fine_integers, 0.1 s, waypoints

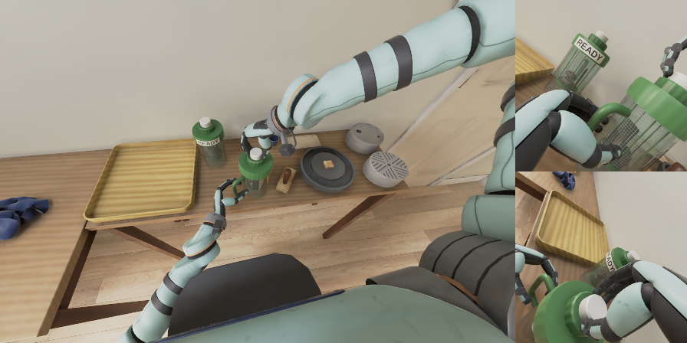R 420 -81 204, 0 0 -100, 63 77 0, 30, tips 12 17 104, 19 59 105, 3 59 105. L 386 -31 87, 38 -92 -9, -92 -38 0, 29, tips 12 -19 105, 18 -62 105, 3 -60 105. Base. Camera 119 -16 562, 55 -13 -83, -21 -98 2
42001,-8089,20406,10566,29569,-50,2975,1158,1651,10392,1854,5854,10471,259,5918,10469,38629,-3094,8735,15707,-10439,14359,2919,1237,-1898,10456,1784,-6162,10511,330,-5994,10537,0,0,0

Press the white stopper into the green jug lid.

41960,-8284,20406,10738,29496,-2,4917,1213,565,10394,1808,7345,10477,264,7111,10472,38505,-3161,8785,15693,-10485,14340,6033,1239,-267,10452,1783,-7594,10493,331,-7536,10533,-20,-1,-2
